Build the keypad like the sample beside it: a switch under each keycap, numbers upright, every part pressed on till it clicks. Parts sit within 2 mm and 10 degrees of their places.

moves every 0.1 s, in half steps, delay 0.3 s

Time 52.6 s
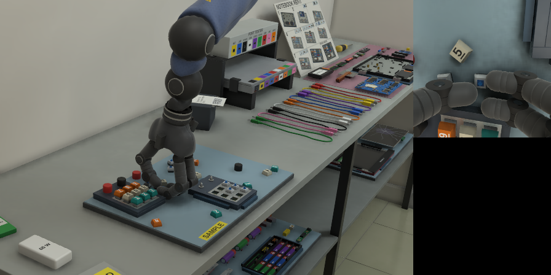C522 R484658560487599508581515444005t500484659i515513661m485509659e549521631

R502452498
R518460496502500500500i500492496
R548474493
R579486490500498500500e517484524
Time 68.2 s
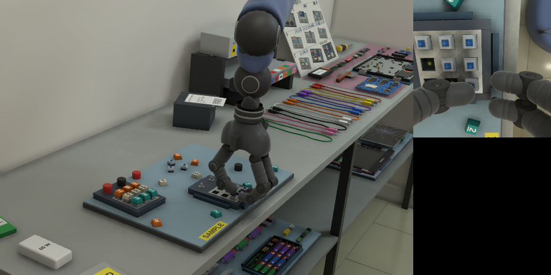C522 R526651552499600501581501441021t500474663i515518660m485518660e557518645

R415492575507546505500e510500515
R413496575509548505500
R413500575509548505500
R415502575511546507500
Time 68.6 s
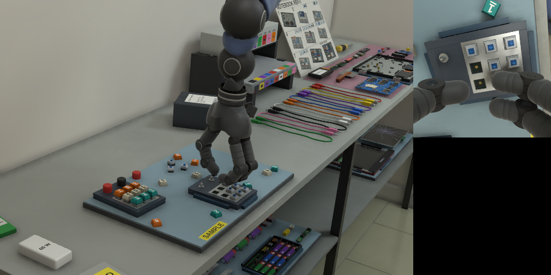C522 R512647565497600504563505423018t500478660i515518660m485518660e560516649

R423506570511542505500e488492479
R434510559509536505500e482480466
R452520539506526503500e483496472
R474536521504514502500e484522482
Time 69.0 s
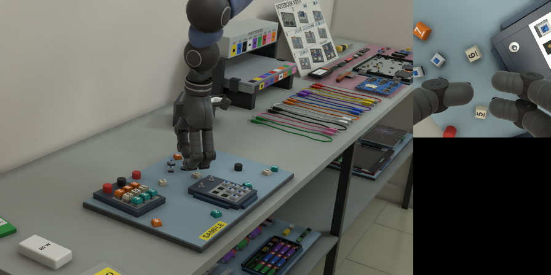C522 R494648581497599511533511406016t500480659i515518660m485518660e559517647

R491534507e489528491
R498516500502502502500
hold
hold
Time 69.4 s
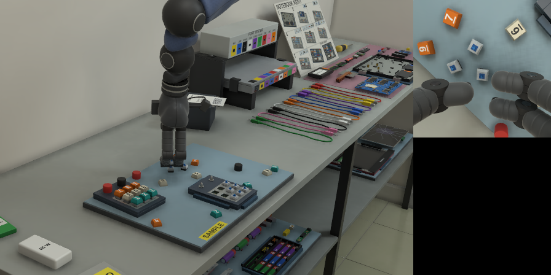C522 R486654589499599515518515403016t500480659i515518660m485518660e556518643

hold
hold
R500508498
R500516500
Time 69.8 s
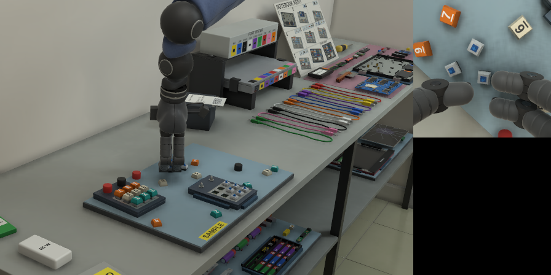C522 R485655589498599516517516403016t500480659i515518660m485518660e556518643

R502516498
R502508498
hold
R500500498
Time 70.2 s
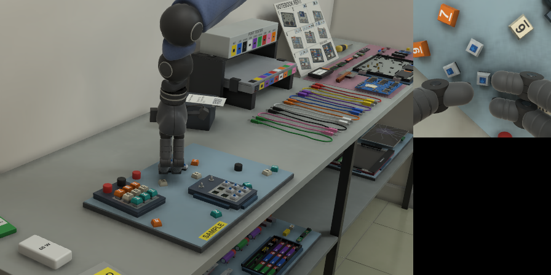C522 R485657589498599516517516403016t500480659i515518660m485518660e556520643

hold
hold
Rt500503500i500496500m500496500
Rt500504500i500495500m500495500
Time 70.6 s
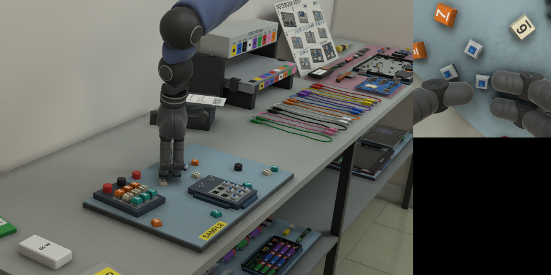C522 R485658589498599516517516403016t500480659i515518660m485518660e556521642

Ri500495500m500495500
Rt500504499i500495500m500495500
Rt500504499i500495500m500495500
Rt500499499i500499500m500495500
Ri500500499m500495500
